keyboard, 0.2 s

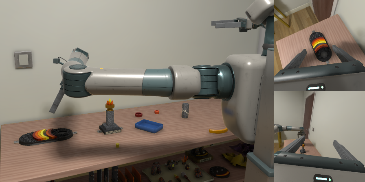R 411 9 1439, -99 7 12, 11 -8 99, 128. L -377 392 1199, -46 88 -7, -15 0 99, 118. Base. Camera 552, 0 25 97, 100 -2 0

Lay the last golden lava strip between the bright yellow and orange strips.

L> d35 r31 w6 e12
